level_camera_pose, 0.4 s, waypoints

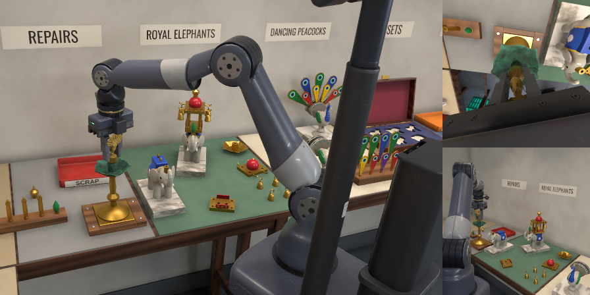R -248 598 1112, -1 100 0, 66 0 75, 27. Base. Camera 807, 4 45 89, 100 -8 0
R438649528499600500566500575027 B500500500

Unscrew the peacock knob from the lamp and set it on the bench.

R438650528500600500564500577064 B500499500
